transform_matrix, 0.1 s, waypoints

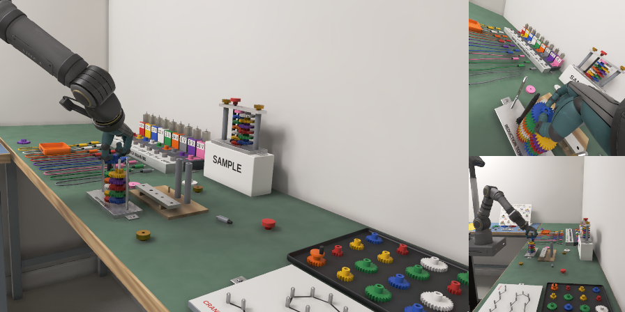R 475 -108 107, -5 26 -96, 92 38 5, 6, tips 15 25 90, 15 51 92, 5 37 56. Base. Camera 124 -975 333, 61 76 -22, 78 -62 7
matrix: -0.382 0.923 -0.054 0.475 0.887 0.382 0.259 -0.108 0.259 0.051 -0.964 0.107; gripper: 0.006; thumb: 0.015 0.025 0.090; index: 0.015 0.051 0.092; middle: 0.005 0.037 0.056
base: 0.000 0.000 0.000

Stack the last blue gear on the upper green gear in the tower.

matrix: -0.388 0.920 -0.055 0.475 0.882 0.388 0.267 -0.108 0.267 0.055 -0.962 0.089; gripper: 0.002; thumb: 0.015 0.029 0.089; index: 0.015 0.047 0.091
base: 0.000 0.001 0.000
